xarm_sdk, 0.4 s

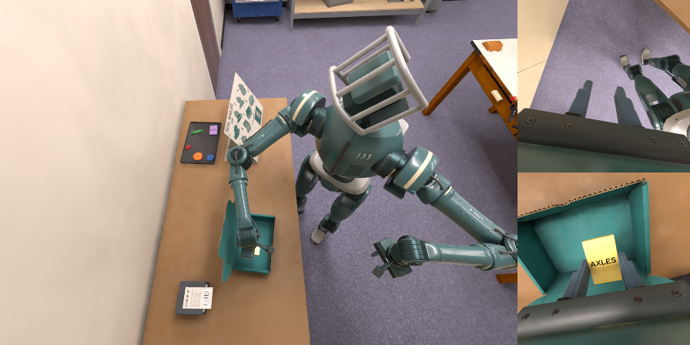R 548 -89 126, 1 0 -100, 84 54 0, 44. L 302 309 256, 0 0 -100, -50 -87 0, 36. Base. Camera 638 69 1135, -34 -32 -88, -64 76 -3
right.set_servo_cartesian([548.3, -88.6, 126.4, 179.7, 0.1, 122.6])
right.set_gripper_position(340)
left.set_servo_cartesian([302.3, 308.6, 255.8, -180.0, -0.2, -29.9])
left.set_gripper_position(281)
base.move(0.0, 0.0, 0.0)

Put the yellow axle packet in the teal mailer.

right.set_servo_cartesian([581.7, -88.9, 68.2, 179.6, 0.1, 123.4])
right.set_gripper_position(294)
left.set_servo_cartesian([302.4, 308.6, 255.8, -180.0, -0.2, -29.9])
base.move(0.1, 0.1, 0.0)
